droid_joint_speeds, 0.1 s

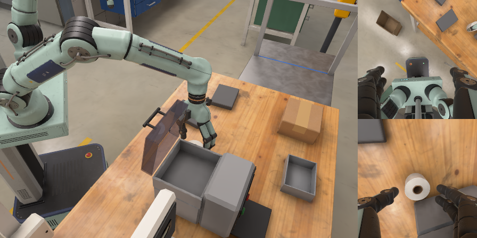R joints 17 41 0 71 -55 77 39, 656 -514 76, -4 -19 -98, 45 -88 15, 90, tips 0 -57 177, 15 56 178, -15 56 178. L joints -45 26 1 63 -65 134 85, 450 -22 466, 0 0 -100, 0 -100 0, 152, tips 0 92 177, 15 -91 178, -15 -91 178. Torso joints 510. Camera 375 -1102 805, 25 68 -69, 95 -31 3

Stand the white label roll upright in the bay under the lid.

[0.04, 0.04, -0.03, 0.17, 0.01, -0.31, 0.21, 0.43, 0.000, -0.054, 0.000, 0.000, 0.041, 0.000, 0.000, 0.041, 0.000, 0.00, -0.01, 0.00, 0.01, 0.00, 0.00, 0.01, 0.00, 0.000, 0.000, 0.000, 0.000, 0.000, 0.000, 0.000, 0.000, 0.000, 0.000]
